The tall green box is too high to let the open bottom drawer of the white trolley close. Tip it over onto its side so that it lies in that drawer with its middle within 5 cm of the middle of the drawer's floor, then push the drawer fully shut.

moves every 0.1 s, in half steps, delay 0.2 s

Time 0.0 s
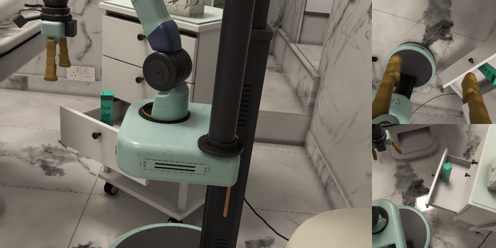C524 R430586509500600500503500600100e475517488

hold
R500504500
R500514500e500516500
R500530500e500532500
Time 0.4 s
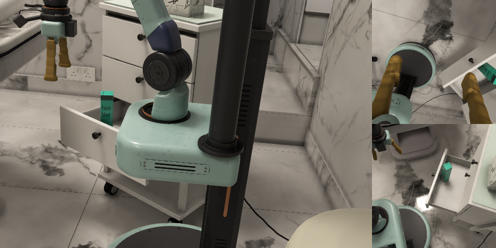C524 R430586509500600500503500600100e475517488

R500544500e500542500
R500552500e498544501
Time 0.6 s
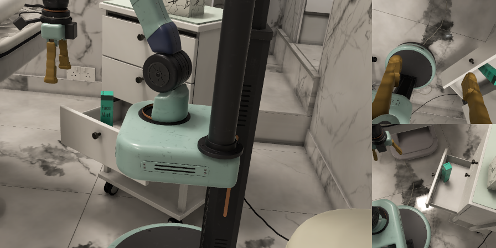C524 R430590509500600500503500600100e475520488

R500552500e498544501
R500546500e500542500
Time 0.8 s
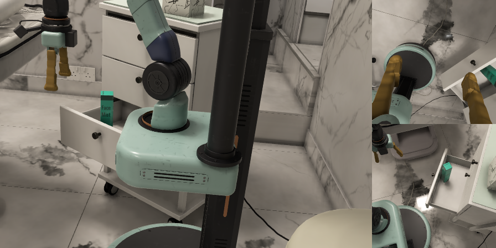C524 R430596509500600500503500600100e475525488

R500540500e500542500
R500542500e500542500
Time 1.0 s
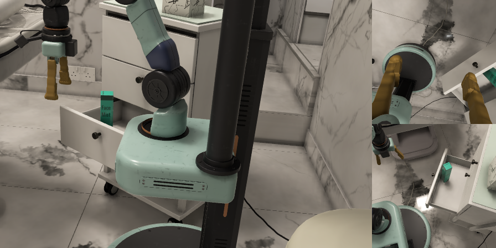C524 R430600509500600500503500600100e475529488

R500542500e500542500
R500540500e500542500
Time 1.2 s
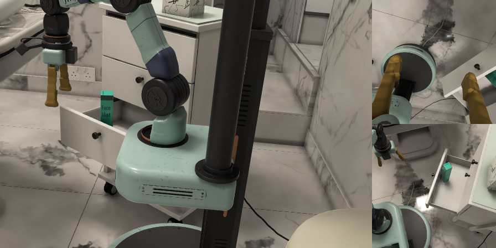C524 R430605509500600500503500600100e475534488

R500540500e500542500
R500540500e500542500
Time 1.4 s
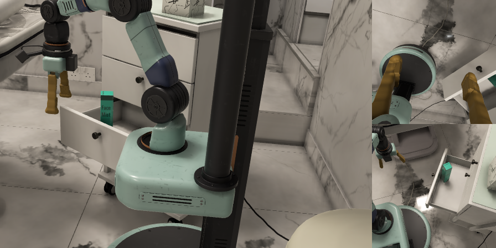C524 R430608509500600500503500600100e475538488

R500536500e502542499
R500522500e502534499
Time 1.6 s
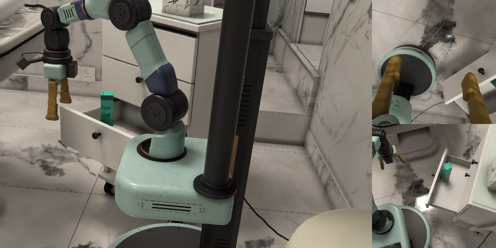C524 R430613508500600500503500600100e475543488

hold
hold
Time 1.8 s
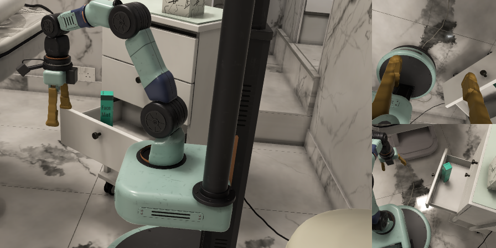C524 R430616508500600500503500600100e475547488

hold
hold
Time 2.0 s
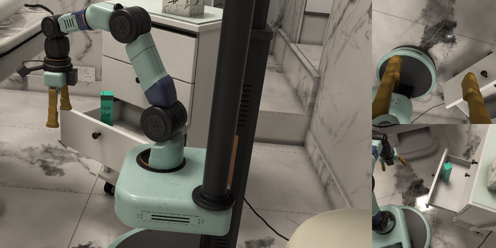C524 R430615508500600500503500600100e475547488

hold
R509498520503510503460
R516494543506524506460
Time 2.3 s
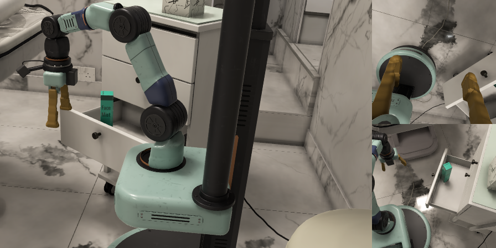C524 R430615508500600500503500600100e475547488

R525492565510536511460
R530492581513544515500
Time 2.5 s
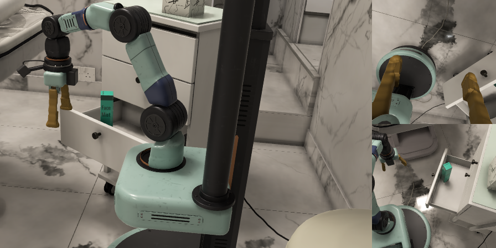C524 R431615511498600501508499600100e477546488

R534492592516552516477
R535494594518556515500
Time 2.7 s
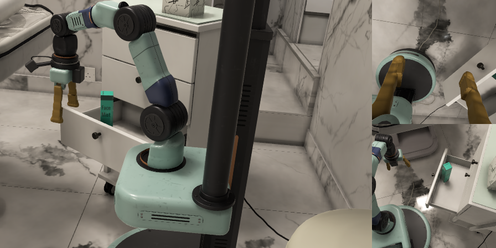C524 R433614519494600505522496597068e480545489

R534496592518556515500
R531498589518556517500
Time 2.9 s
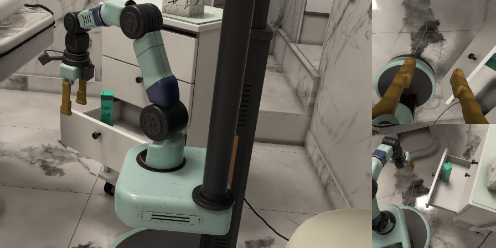C524 R438613531489598514546493589058e482545490

R530502587518558517500
R529504583518558517500
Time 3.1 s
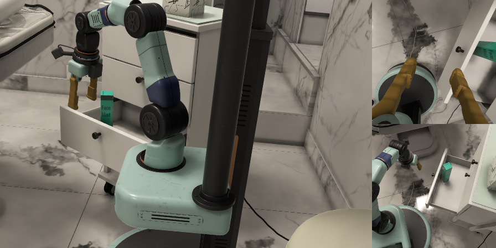C524 R441613538487597520559491580058e484545492

R526506580518556517500
R524510574518554517500
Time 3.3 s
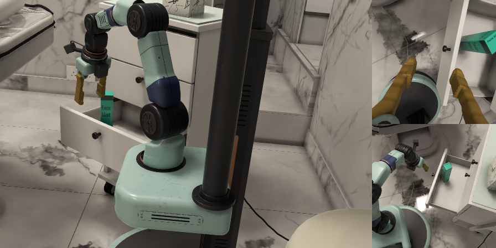C524 R444613547486595528575492566058e484545493

R520512567518552517500
R517512558518546515500
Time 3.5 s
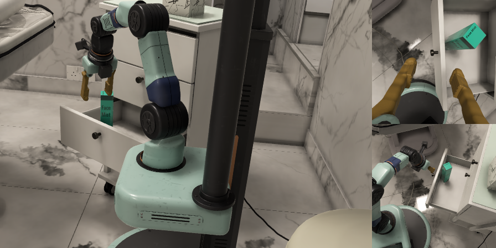C524 R447614557487591538589494545058e484546495

R512510544514536512500
R507508529509526508500
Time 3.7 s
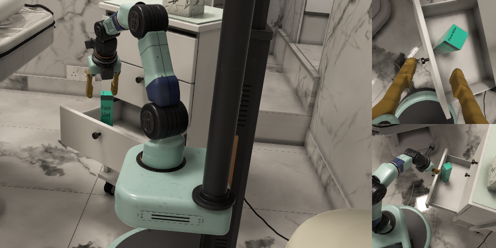C524 R449616563489588546596497529058e483547497

R505504515506514504500
hold
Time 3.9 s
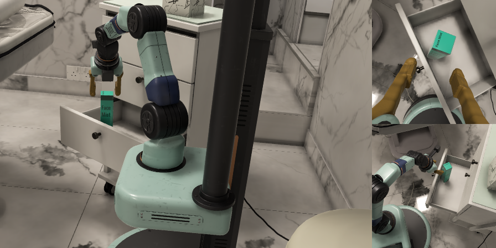C524 R450617566490587549598499521058e483547498

hold
hold
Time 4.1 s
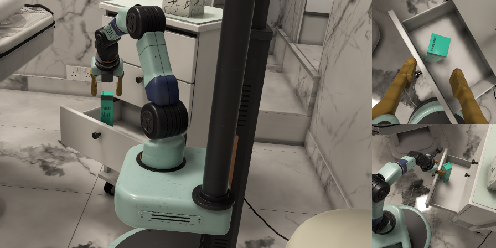C524 R450617567491586551599500517058e483548498

R497518511497500499500
R497538522
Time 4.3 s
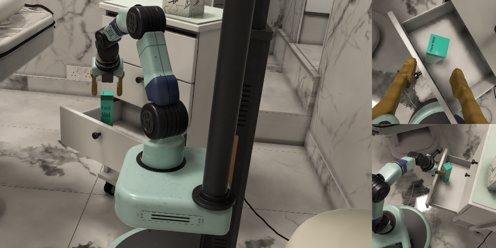C524 R450617567491586551599500517058e483547498

R495558535496500499500
R494568540496498499500
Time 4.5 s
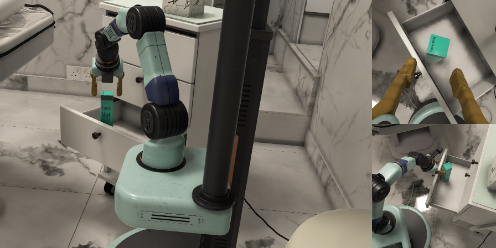C524 R450619569491586550599500517058e481549501

R494570540
R494560533
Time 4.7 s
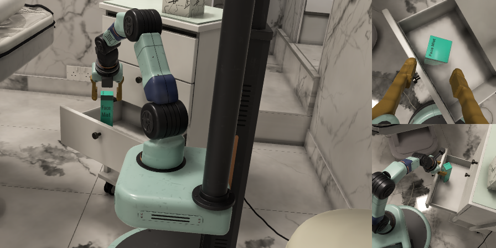C524 R449628573492587548599500517058e479554507

R495546525500500500500
R497532518
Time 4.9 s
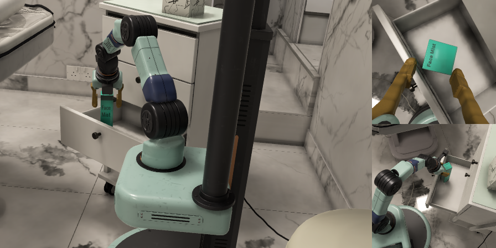C524 R448635577492588548598500517058e477558511

R499516509
hold
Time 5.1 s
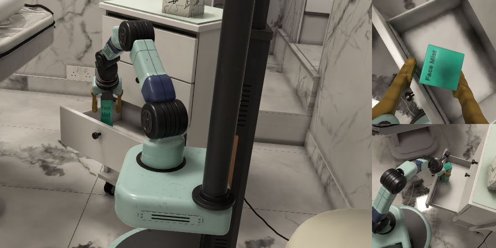C524 R448638579492588547599500517058e476561514

R500500500
R500500500500500500478
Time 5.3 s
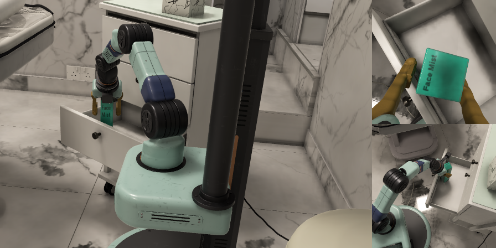C524 R448639579492588548599500517058e476561514

hold
hold
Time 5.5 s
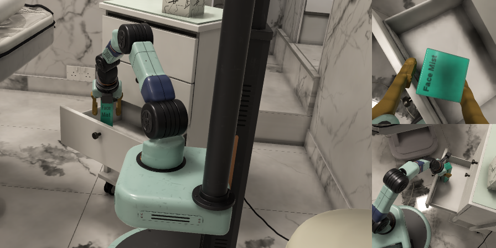C524 R448639579492588548599500517058e476561514

hold
hold
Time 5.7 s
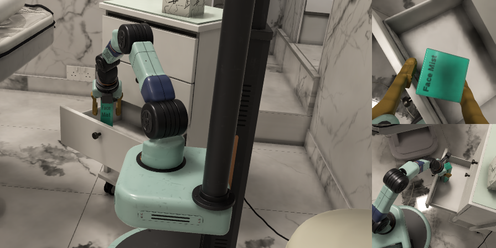C524 R448639579492588548599500517039e476561514

hold
R504500499
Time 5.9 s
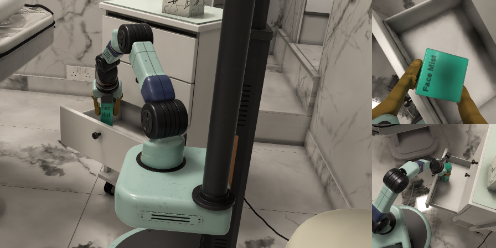C524 R448639579492588548599500517038e476561514

R521498493496496499500
R542496486489492497500
R563494480482488495500
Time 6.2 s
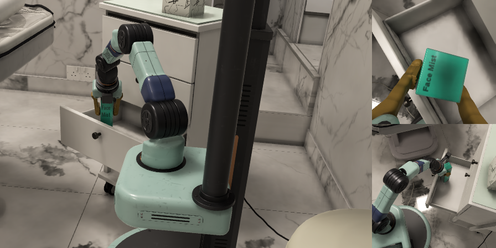C524 R450639579491588546598500518038e477560514

R574494476477484495500
R579496477474482492500
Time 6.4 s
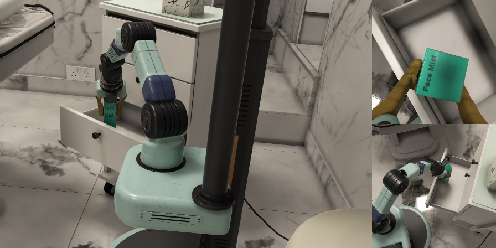C524 R456638577491591541597500522038e480558513

R575500478472480490500
R558502483474478490500
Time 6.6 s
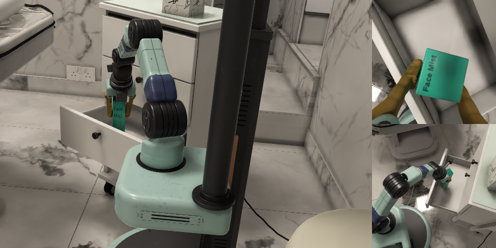C524 R462638575490594534596500527038e485557514

R541504491476480491500
R522504497480484492500
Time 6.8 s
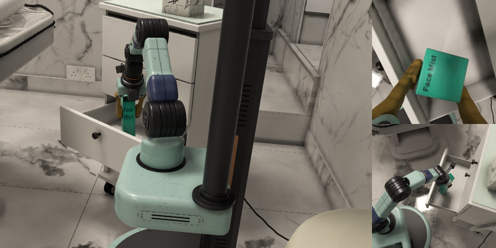C524 R471638572491597521593500536038e487558516

R509504503487488492500
hold
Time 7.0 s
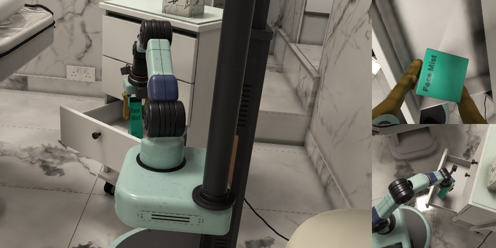C524 R473638572492599515591501541038e488560518

hold
hold
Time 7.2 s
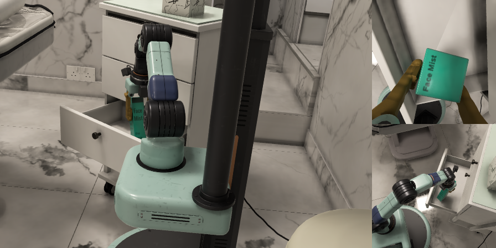C524 R474639573495599511589500545038e488562520

R490506516
R483516533503500501500
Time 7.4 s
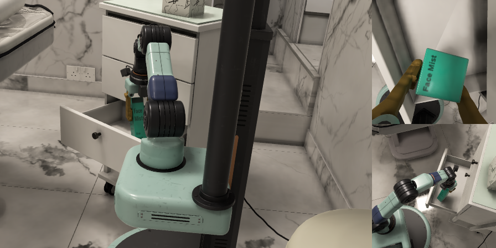C524 R474639573495599511589500545038e487562520

R476528548510500505500
R472540557515500508500
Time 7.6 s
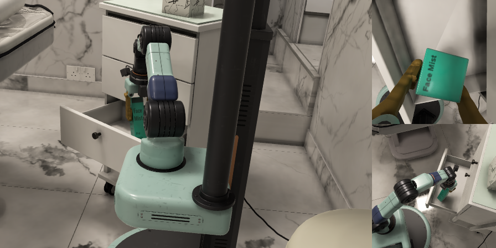C524 R472640576495599511589500545039e487566522

R470552558520500510500
R472560555525500513500
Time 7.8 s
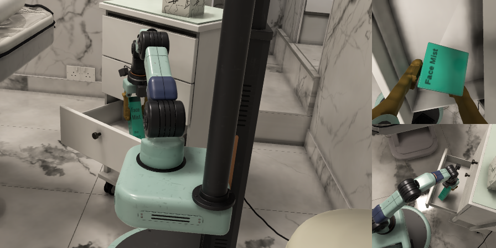C524 R470642580493599515590500545039e486570525

R476556550528500514500
R479558545525500513500
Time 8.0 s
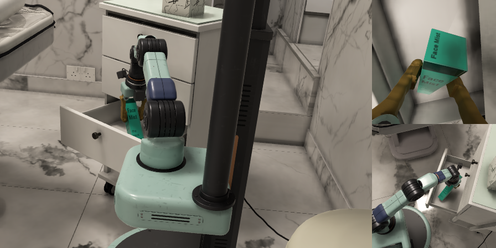C524 R466649587488596524589500545039e485575527

R484558535522500510500
R488556527520500508500
